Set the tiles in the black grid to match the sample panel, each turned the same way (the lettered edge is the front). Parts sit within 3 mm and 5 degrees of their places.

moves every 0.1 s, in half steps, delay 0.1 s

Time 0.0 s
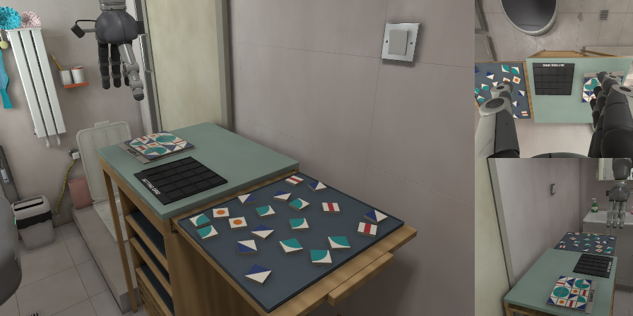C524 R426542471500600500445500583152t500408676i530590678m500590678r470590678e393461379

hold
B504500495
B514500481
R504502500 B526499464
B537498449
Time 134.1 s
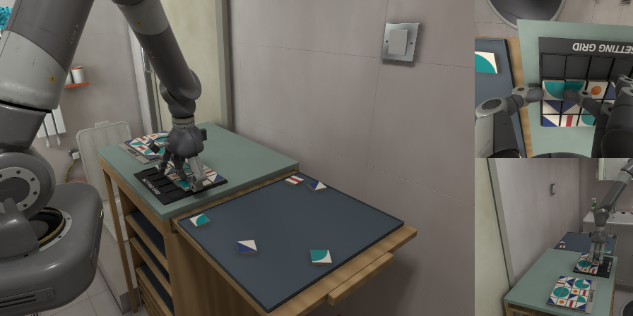C524 R460614468497600504441495581032t500470658i530613666m500525660r470613666e443471403

hold
hold
hold
R500502500t500501500m500499500
R502504499t500499500m500499500
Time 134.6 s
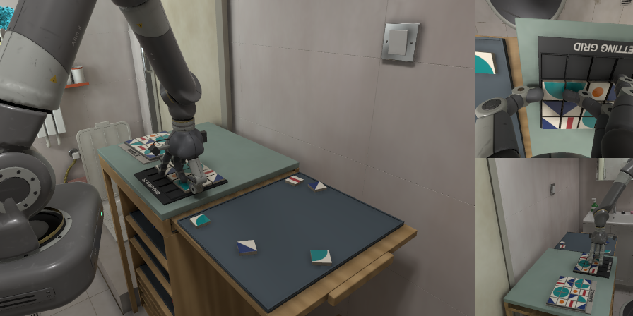C524 R460615468497600504441495581032t500470658i530613666m500525660r470613666e443471404

Rt500498500m500502500
R500498500t500497500m500503500
R504480501t500496500m500505500
R516464502t500497500i500501500m500504500r500501500
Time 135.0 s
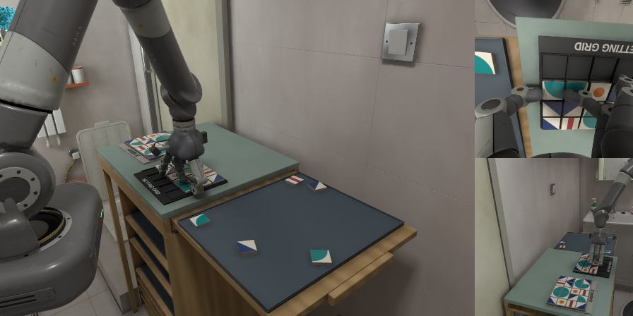C524 R460614468497600504441495581036t500468658i530613666m500527660r470613666e443470403

R547460503500502500500t500499500i500506496m500503500r500506496
R575466505500506500500i500508494r500508494
R595480508500508500500i500508494r500507494
R601494509498508500500i500506495r500506495
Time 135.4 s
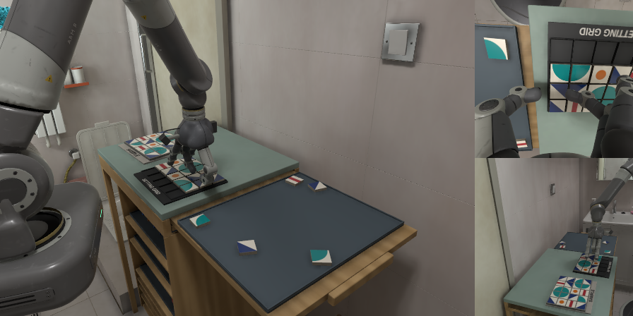C524 R472606470497600504444495582041t500466658i530619662m500531660r470620661e446471400

R603500508498510500500i500503497
R603500508500510500500i500502498r500502498
R601500508500510498500i500503497
R603500508500510498500r500501499
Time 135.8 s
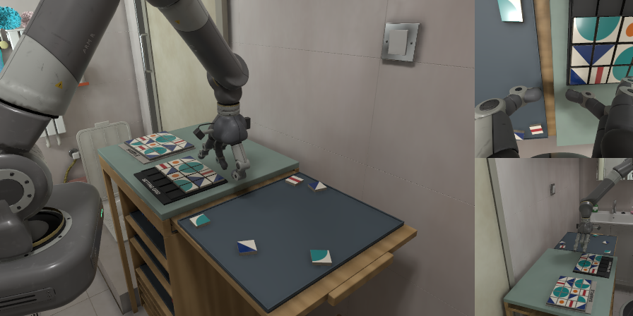C524 R495606471497600504450495586041t500467658i530622660m500531660r470623658e457478403

R602500510500508498500i500504496r500504497
R603500508499510498500
R601500508499510498500r500502498
R601500509500508498500i500504496
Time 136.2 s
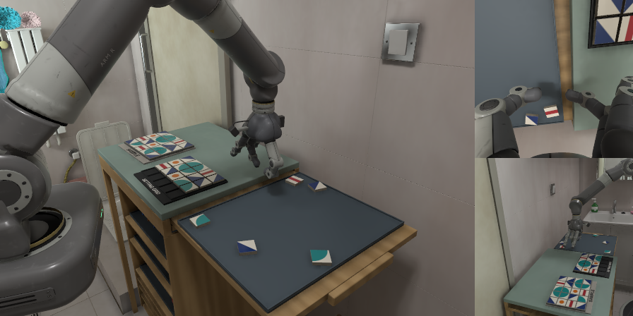C524 R518606473498600503456497590041t500467658i530622660m500531660r470625657e467487406

R603500508500510498500
R601504508500510498500
R597516509500508498500
R589530507500508498500
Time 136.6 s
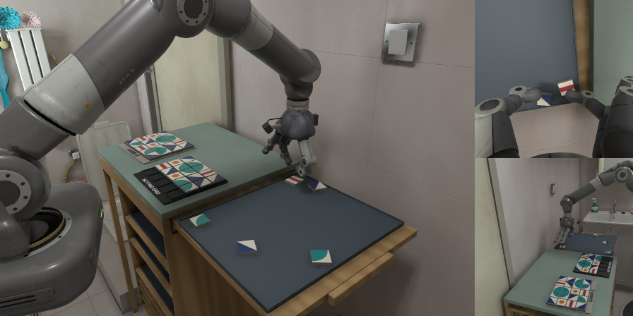C524 R541607475498600503463497593041t500467658i530622660m500531660r470625656e478502411

R565544505
R536552504
R516542504500500498500
R504528501
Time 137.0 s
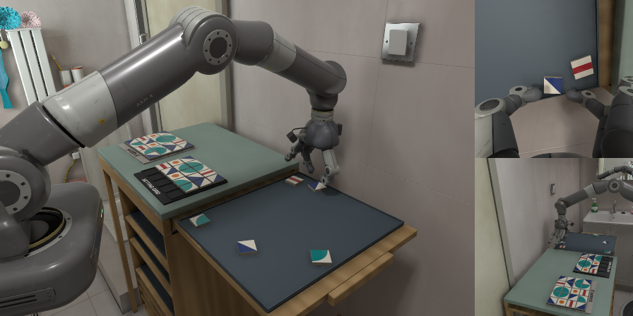C524 R553617476498600502466497594041t500467658i530622660m500531660r470625656e484514414

R500512500
R498504500
hold
R500500500
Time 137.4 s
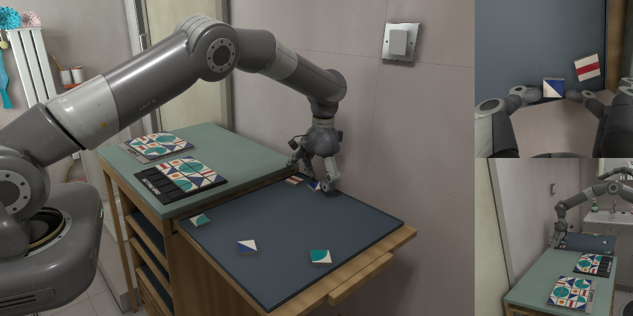C524 R553619476499600503466497594041t500467658i530622660m500531660r470625656e484515414

hold
R500506500
R500510500
R500510500
R500508500
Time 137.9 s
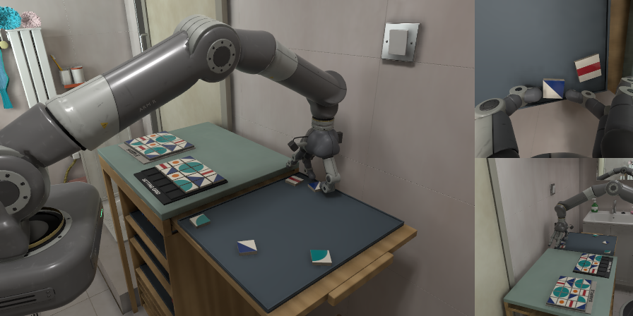C524 R553621476499600503466497594041t500467658i530622660m500531660r470625656e485516414

hold
hold
hold
Rt500506500i500503497m500495500
hold
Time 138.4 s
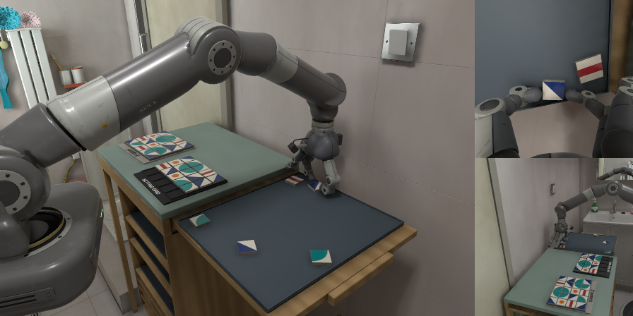C524 R553621476499600503466497594041t500467658i530622660m500531660r470625656e485516414

Rm500495500
Rt500503500m500495500
Rt500498499m500499499r500499501
Rt500499499i500501499m500497498r500496504
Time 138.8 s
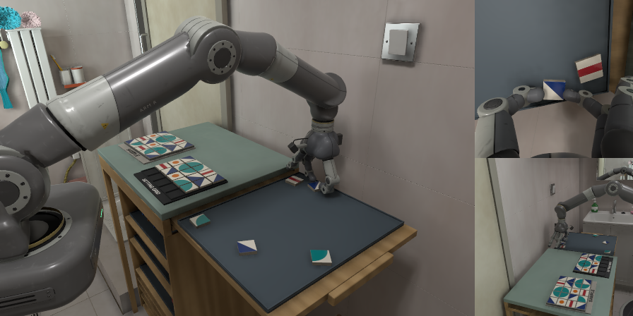C524 R553621476499600503466497594032t500471658i530621660m500526661r470625657e485516414

Ri500499500r500494505
R500496500t500502499i500499501m500497499
R498484500m500498500r500496503
R496466501i500501499r500495504
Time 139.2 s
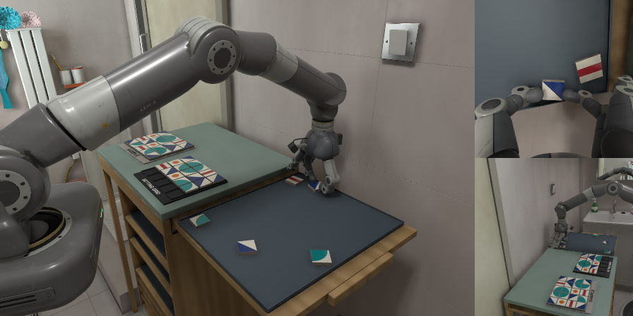C524 R553620476499600503466497594032t500470658i530618663m500525660r470619662e484515414

R481450502r500495504
R459436507500498500500m500497499
R436440511500496500500i500498501r500497502
R414464515500494500500
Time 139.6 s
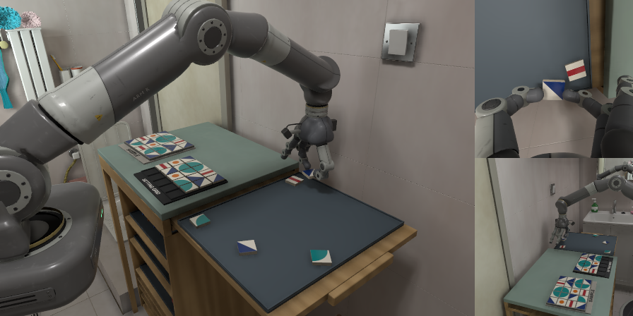C524 R545608478500600503464497593032t500470658i530617663m500526660r470614666e478503412

R402486516500492502500i500496502
R397496517500492502500
R397498517500494502500
R397500517500494502500
